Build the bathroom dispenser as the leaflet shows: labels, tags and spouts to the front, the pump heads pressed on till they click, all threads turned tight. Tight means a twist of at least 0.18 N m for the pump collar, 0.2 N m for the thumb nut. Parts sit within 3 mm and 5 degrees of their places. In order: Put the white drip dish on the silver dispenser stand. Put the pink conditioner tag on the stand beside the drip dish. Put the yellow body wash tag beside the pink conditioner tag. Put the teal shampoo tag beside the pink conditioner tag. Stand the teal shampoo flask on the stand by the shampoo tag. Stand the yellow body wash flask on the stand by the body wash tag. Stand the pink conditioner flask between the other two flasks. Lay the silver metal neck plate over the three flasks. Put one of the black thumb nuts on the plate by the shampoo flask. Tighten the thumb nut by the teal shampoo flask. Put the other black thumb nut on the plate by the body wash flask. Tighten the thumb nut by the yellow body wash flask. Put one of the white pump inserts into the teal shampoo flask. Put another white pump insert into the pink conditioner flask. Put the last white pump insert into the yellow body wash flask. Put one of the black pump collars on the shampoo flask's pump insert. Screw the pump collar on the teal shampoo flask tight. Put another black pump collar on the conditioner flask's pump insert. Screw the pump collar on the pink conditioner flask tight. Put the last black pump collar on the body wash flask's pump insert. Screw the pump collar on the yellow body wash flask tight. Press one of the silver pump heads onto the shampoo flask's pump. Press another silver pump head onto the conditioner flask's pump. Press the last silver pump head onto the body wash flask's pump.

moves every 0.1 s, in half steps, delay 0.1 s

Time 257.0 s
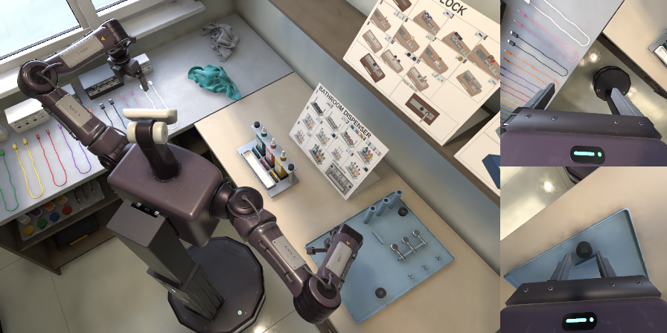C559 R555839346500600500489500599048e526727293 L369753501500600500590500456110e338674432

hold
hold
hold
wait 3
R500512498
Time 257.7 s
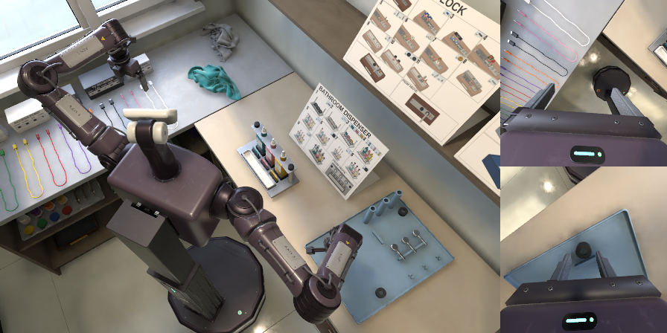C559 R555839347500600500489500599048e527727293 L369753501500600500590500456110e338674432

R500526500
R498530500e512512509
R498528498500502500500
R500522500
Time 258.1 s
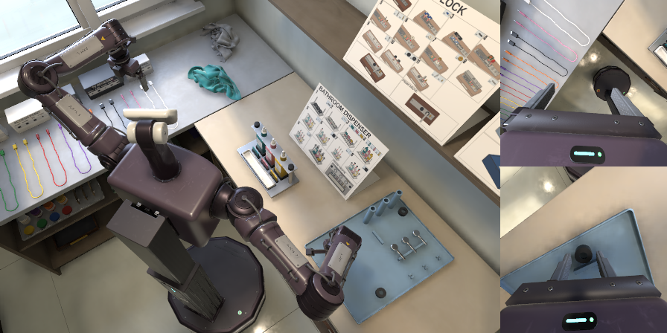C559 R555846347500600500489500599048e529729295 L369753501500600500590500456110e338674432

R498514498
R498508498
R498504500
R498502500
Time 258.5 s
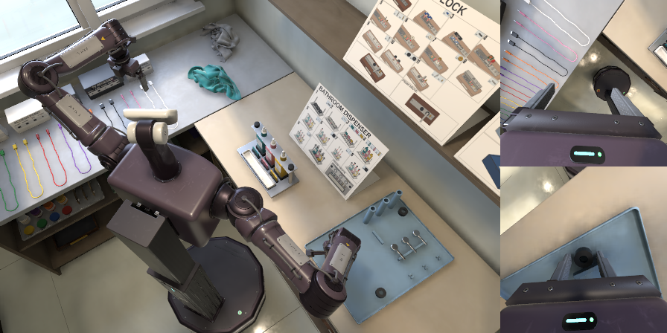C559 R555848347500600500490500599048e531729296 L369753501500600500590500456110e338674432

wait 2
R498498498500500500460
R498498498500500500460
R498498500500500500460
R498500500500500500460
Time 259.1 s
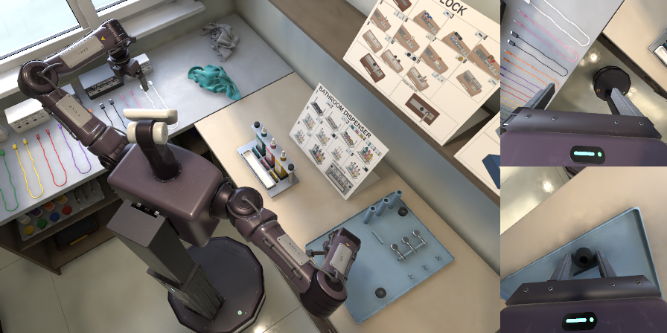C559 R555848347500600500490500599037e531729296 L369753501500600500590500456110e338674432

R498500500500500500490
R500498498500500500490
R500498498500500500490
R498500500
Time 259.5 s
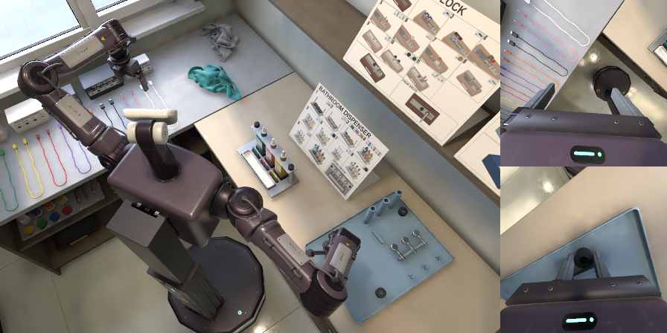C559 R555848347500600500490500599035e531729296 L369753501500600500590500456110e338674432

hold
hold
hold
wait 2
R498482498
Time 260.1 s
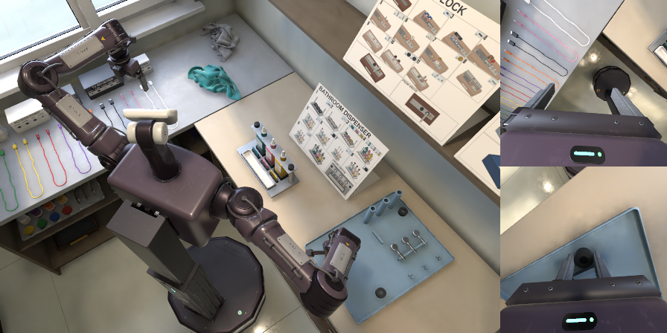C559 R555848347500600500490500599035e531729296 L369753501500600500590500456110e338674432

R497462503500496500500
R483448531500476500500
R468440562500454500500e512500509
R458442589500438500500e534506530
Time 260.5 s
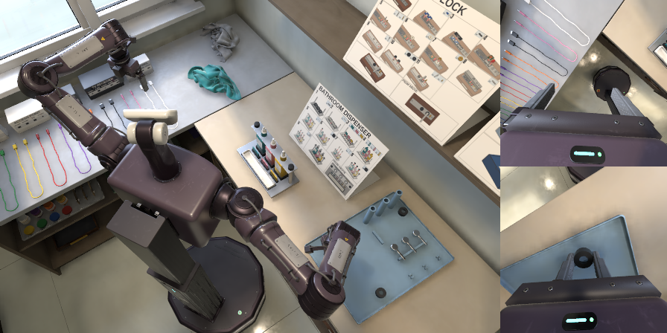C559 R551838354500600500471500596035e530728296 L369753501500600500590500456110e338674432

R454448604500426500500e556508552
R451450608500422500500
R449450607500422500500
R448452605500422500500
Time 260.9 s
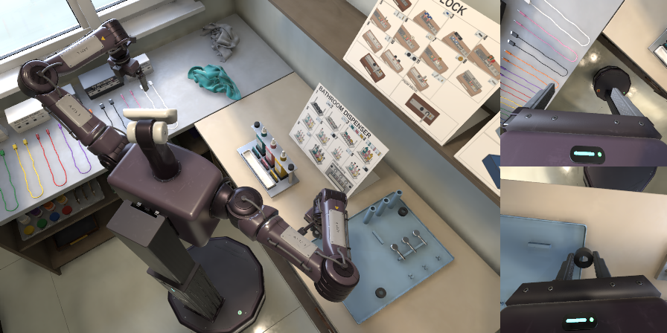C559 R541826378500600500423500563035e544729310 L369753501500600500590500456110e338674432

R448452605500424500500
R450450606500424500500
R449450607500422500500
R447450607500422502500e526476639 Le502500502
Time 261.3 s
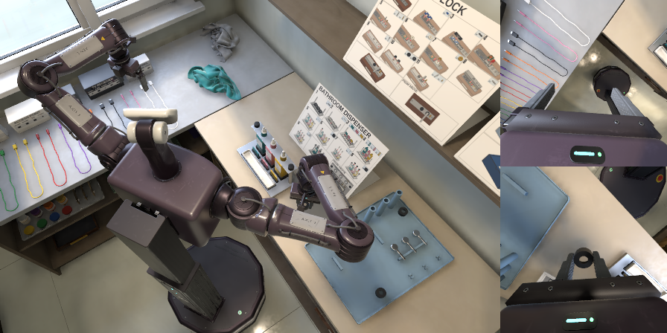C559 R530815403501600500400501508035e556729337 L369753501500600500590500456110e338674432

R447450607500422502500e512450640
R449450607502424500500e492428638
R447452607502424500500e473412631
R450452606500422500500e456412623
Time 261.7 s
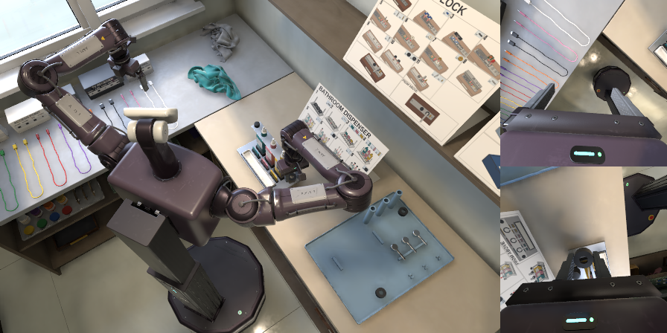C559 R519805427500600500414500450035e555714367 L369753501500600500590500456110e338674432

R452454606500422500500e446434615
R449462609502420500500e441458606
R446470611502418500500e434472602
R446480613502416500500e422478599
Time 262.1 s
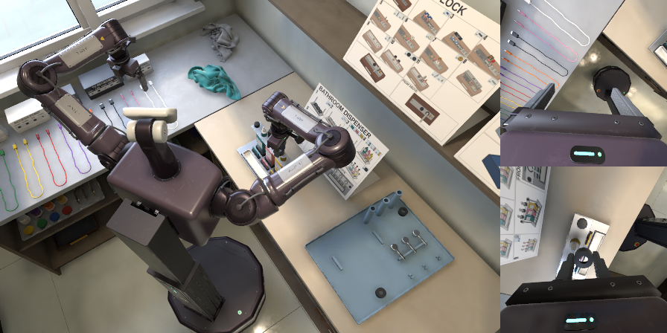C559 R508796453500600499459500409035e542702391 L369753501500600500590500456110e338674432

R446490613502416500500
R450494606502422500500
R457500593500430500500
R471510565502450500500
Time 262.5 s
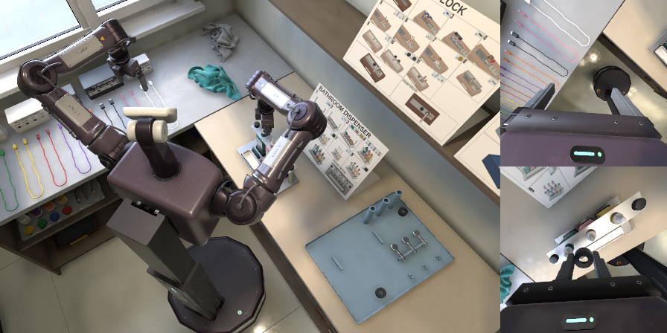C559 R497795477500600499518499402035e523700411 L369753501500600500590500456110e338674432

R484522535502472500500
R495524511502486500500
R502518498
R503512497
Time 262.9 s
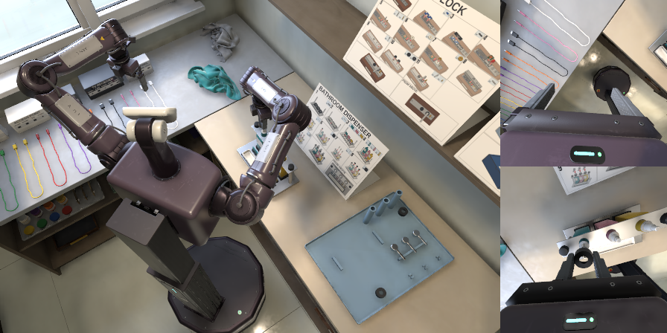C559 R495800482500600500532500405035e518703415 L369753501500600500590500456110e338674432

R501508496
hold
hold
hold
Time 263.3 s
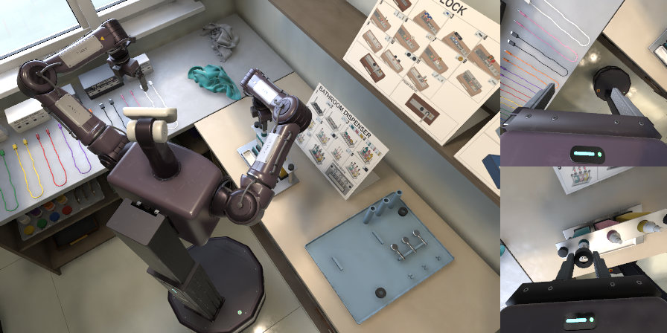C559 R495801482500600500532500405035e518703415 L369753501500600500590500456110e338674432

hold
hold
hold
R503498495
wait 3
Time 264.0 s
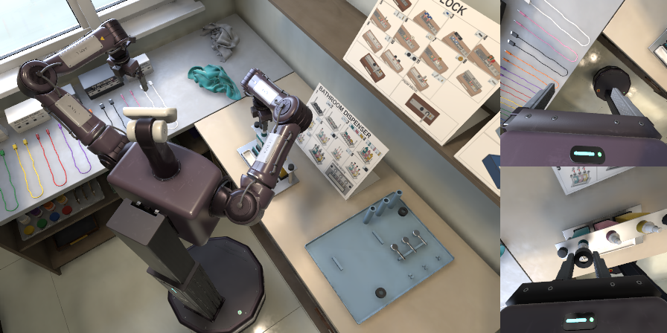C559 R495801482500600500532500405035e519703415 L369753501500600500590500456110e338674432

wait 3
R503514497
R503530497
R500530498
R500524498
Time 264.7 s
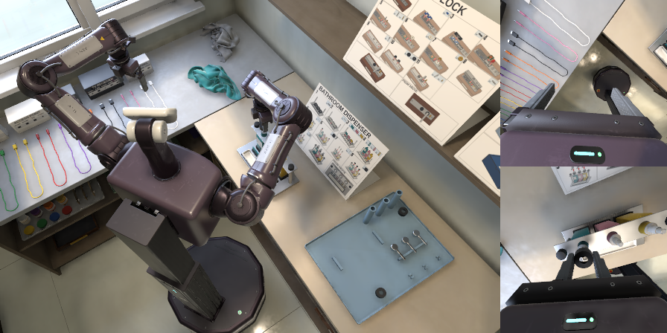C559 R496805482500600500532500405035e518706416 L369753501500600500590500456110e338674432

R502514498
R501508496
hold
hold
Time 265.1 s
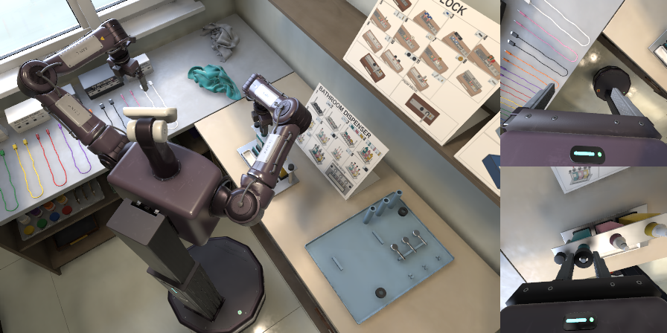C559 R495808482500600500532500405035e518707416 L369753501500600500590500456110e338674432

hold
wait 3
R502498498
R504500499
R502504498
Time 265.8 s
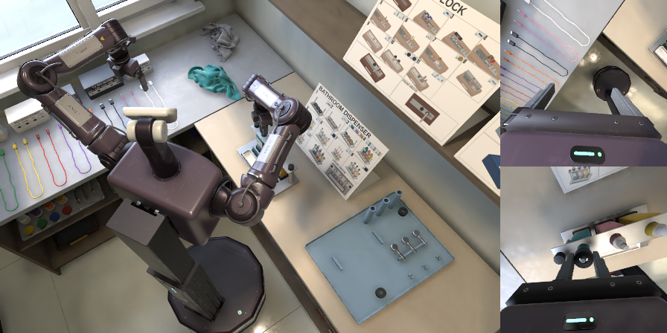C559 R496808482500600500532500405035e518708416 L369753501500600500590500456110e338674432

R500508498
R501506496
R501504496
hold
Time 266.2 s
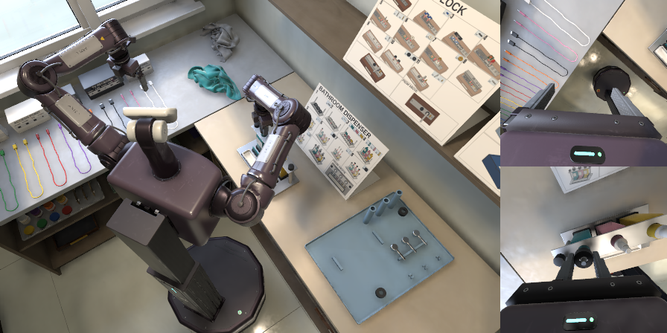C559 R496810482500600500532500405035e518709417 L369753501500600500590500456110e338674432

hold
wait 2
R499500496
R499502496
R501504496
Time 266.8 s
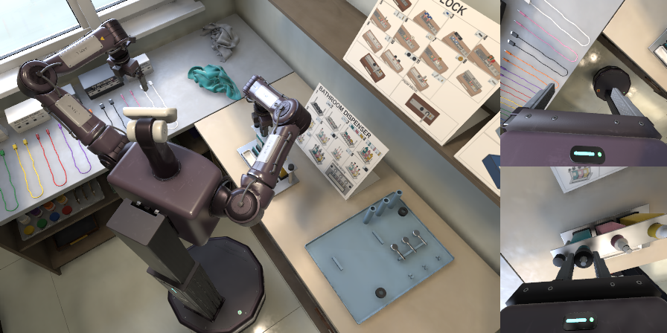C559 R496810482500600500532500405035e518709417 L369753501500600500590500456110e338674432

R501504496
R501504496
hold
hold
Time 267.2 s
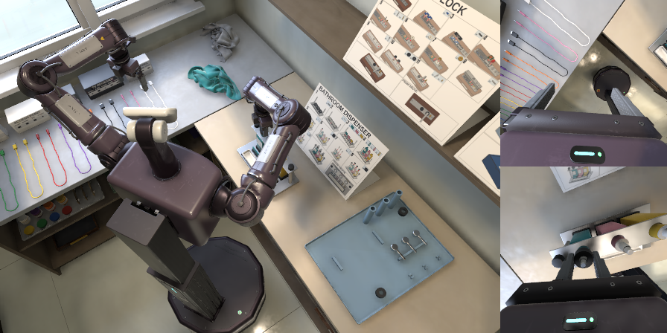C559 R496811482500600500532500405035e518709417 L369753501500600500590500456110e338674432

hold
R501500496
R501504496
hold
R500502498
hold
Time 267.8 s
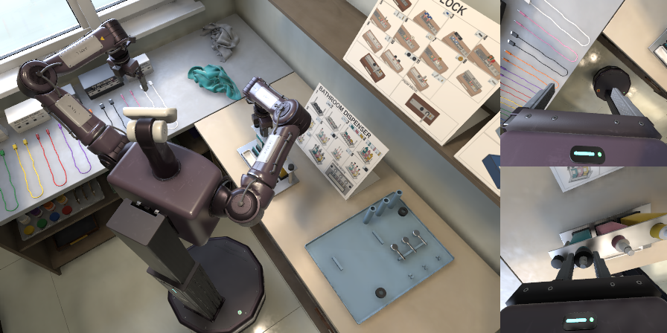C559 R496812482500600500532500405035e518710417 L369753501500600500590500456110e338674432

hold
hold
hold
R501502496500544500500
R501502496500588500500
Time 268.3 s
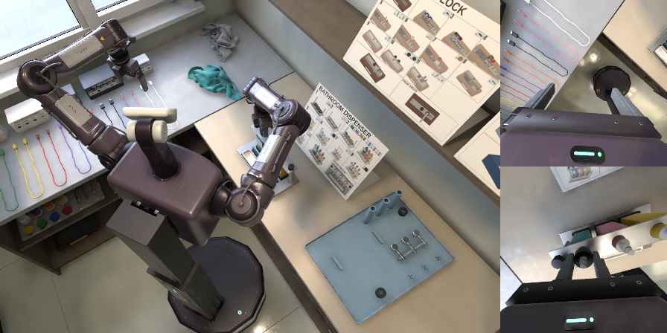C559 R496812482500600500518500402035e519711417 L369753501500600500590500456110e338674432

R503502497500602500500
R503502497500604500500
R501502496500604500500
R501502496500604500500
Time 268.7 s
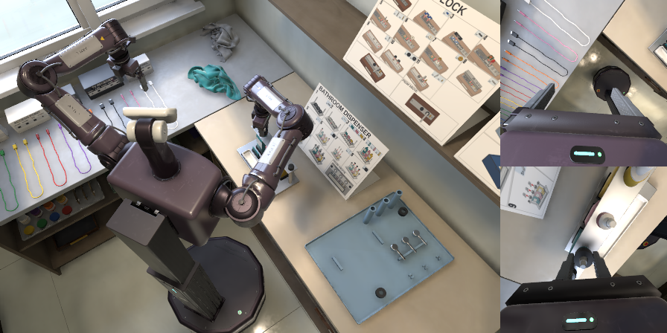C559 R496812482500600500443500418035e521717417 L369753501500600500590500456110e338674432

R501500496500604500500e500512502
R501500496500604500500e495502503
R501500496500602500500e495502503
R501500496500602500500e495502503
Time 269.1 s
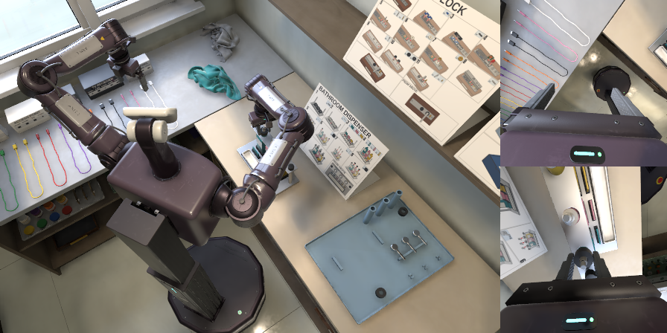C559 R496812482500600500401500483035e522718417 L369753501500600500590500456110e338674432

R501500496500602500500
R501500496500602500500e495502503
R501500496500602500500e493500505
R501500496500604500500e495502503
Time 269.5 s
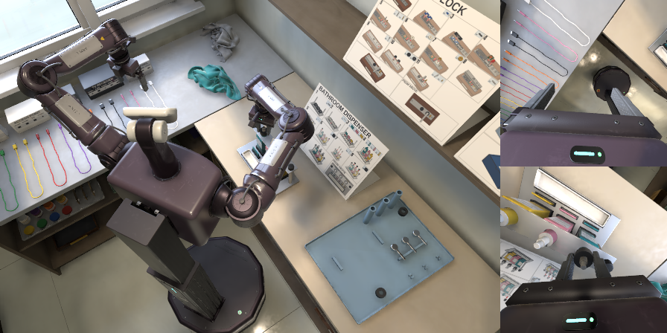C559 R496812482500600500419500558035e522719417 L369753501500600500590500456110e338674432

R501500496500604500500e493502505
R501500496500602500500e495502503
R501500496500602500500e493502505
R501500496500602500500e495502503
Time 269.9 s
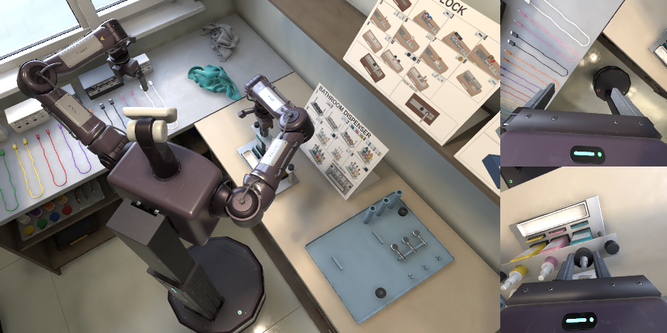C559 R496812482500600500485500599035e522718417 L369753501500600500590500456110e338674432

R501500496500602500500e495502503
R501500496500602500500e493502505
R501500496500602500500e495510505
R501500496500596500510e495510505
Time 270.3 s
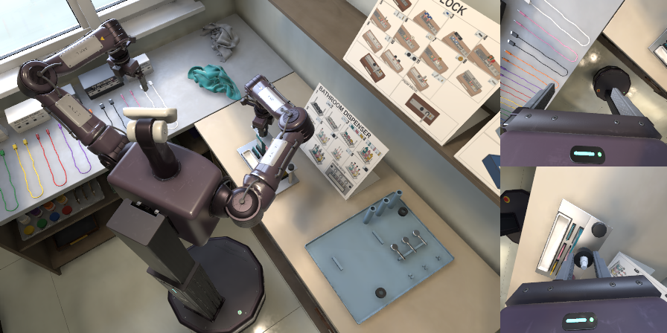C559 R496813482500600500560500580035e522719417 L369753501500600500590500456110e338674432

R503500497500560500507
hold
hold
R501498496500500500500
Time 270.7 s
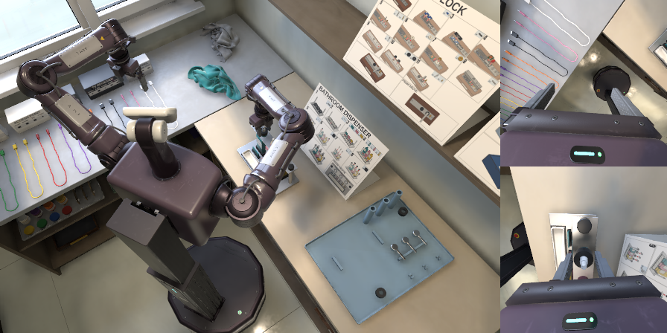C559 R496813482500600500579500562045e522720417 L369753501500600500590500456110e338674432

hold
R500498498
hold
hold
hold
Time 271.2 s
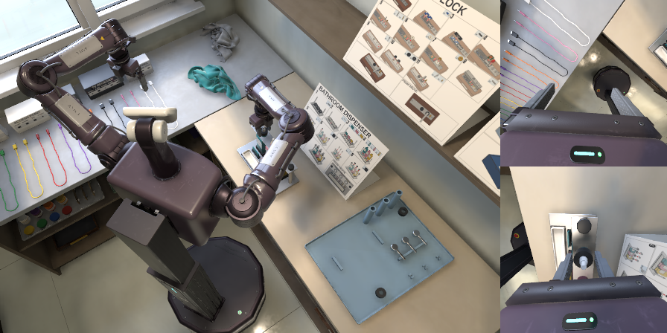C559 R496813482500600500579500562042e522720417 L369753501500600500590500456110e338674432

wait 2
R501498496500454500500
R501498496500410500500e487480505
R498498498500396500500
R498498498500396500500
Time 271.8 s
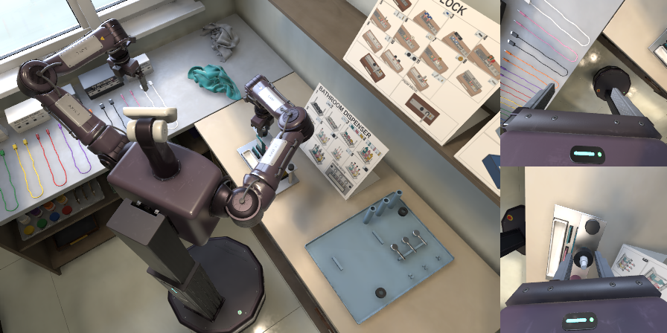C559 R496813482500600500544500590042e521716417 L369753501500600500590500456110e338674432

R501498496500396500500e483470502
R503498497500396500500
R501498496500396500500
R501498496500394502500e489488502
